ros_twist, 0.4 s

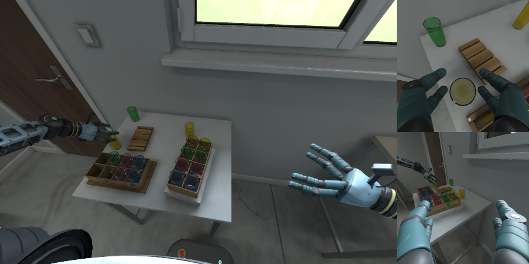R 371 -247 265, 57 79 -22, 81 -59 -2, 112, tips 19 -66 131, 19 66 131, -19 66 131, -19 -66 131. L 511 507 102, 59 -31 -74, -47 -88 0, 57, tips 19 36 131, 19 -37 131, -19 -37 131, -19 37 131. Base. Camera 129 14 627, 65 11 -75, 16 -99 0

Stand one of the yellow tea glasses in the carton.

right_twist: {linear: {x: 0.000, y: 0.000, z: 0.000}, angular: {x: 0.00, y: 0.00, z: 0.00}}
right_gripper: {position: 0.112}
right_thumb: {thumb_x: 0.000, thumb_y: 0.000, thumb_z: 0.000}
right_index: {index_x: 0.000, index_y: 0.000, index_z: 0.000}
right_middle: {middle_x: 0.000, middle_y: 0.000, middle_z: 0.000}
right_ring: {ring_x: 0.000, ring_y: 0.000, ring_z: 0.000}
left_twist: {linear: {x: -0.001, y: 0.001, z: -0.019}, angular: {x: 0.00, y: 0.00, z: 0.00}}
left_gripper: {position: 0.038}
left_thumb: {thumb_x: 0.000, thumb_y: -0.018, thumb_z: -0.001}
left_index: {index_x: 0.000, index_y: 0.025, index_z: -0.003}
left_middle: {middle_x: 0.000, middle_y: 0.016, middle_z: -0.001}
left_ring: {ring_x: 0.000, ring_y: -0.018, ring_z: -0.003}
cmd_vel: {linear: {x: 0.000, y: 0.000}, angular: {z: 0.000}}
